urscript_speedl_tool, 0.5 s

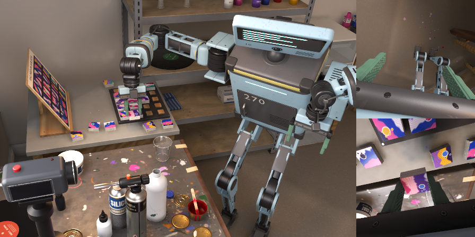R -147 928 1334, 6 97 -23, 96 1 29, 45. L 493 814 1018, -1 100 1, -86 -2 51, 110. Base. Camera 1026, 3 58 81, 100 -5 0

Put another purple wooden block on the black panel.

speedl(in_tool([0.236, 0.139, -0.004, 0.00, 0.00, 0.00]), a=5) # right
rq_move(179) # right
speedl(in_tool([0.000, 0.000, 0.000, 0.00, 0.00, 0.00]), a=5) # left
rq_move(0) # left
set_base([0.000, 0.000, 0.000])
